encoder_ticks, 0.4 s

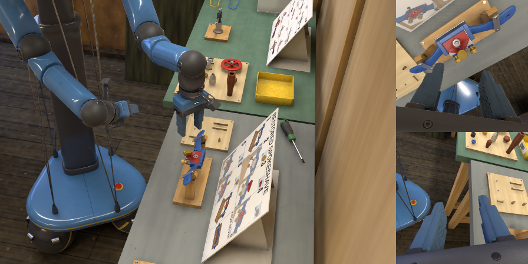R joints -22 45 42 52 -110 42, 496 131 196, -62 55 -56, 37 84 41, 46. L joints 6 44 67 0 -111 -169, 666 280 228, 0 0 -100, 29 -96 0, 50. Torso joints 791. Base. Camera 1702 -115 1157, -70 29 -65, 34 94 4
1797,2560,2528,2638,796,2530,46,2119,2549,2816,2048,783,120,50,791,0,0,2048

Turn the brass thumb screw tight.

done
